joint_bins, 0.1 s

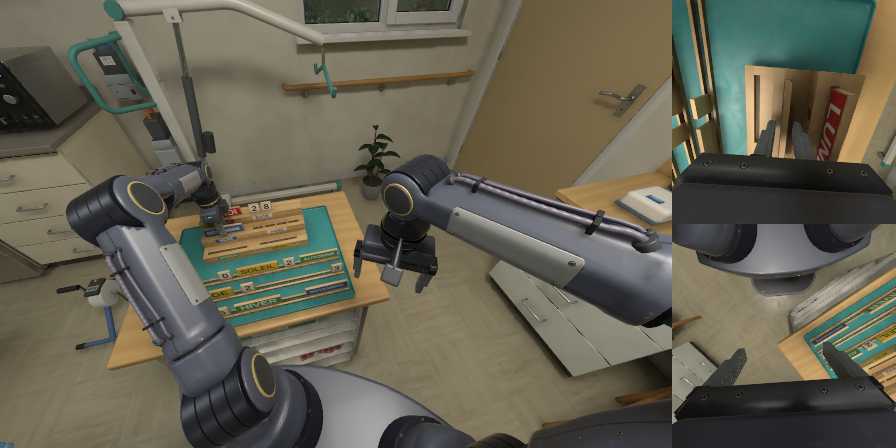R joints -29 16 23 100 -18 83 57, 309 -10 1025, 0 0 -100, 0 100 0, 110. L joints 40 36 8 67 -23 67 -87, 468 550 837, 0 0 -100, 86 51 0, 24. Torso joints 418. Base. Camera 50 24 1432, 66 19 -72, 27 -96 0

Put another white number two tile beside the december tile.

128 128 128 128 128 128 128 255 128 127 128 128 128 129 128 55 128 128 128 128
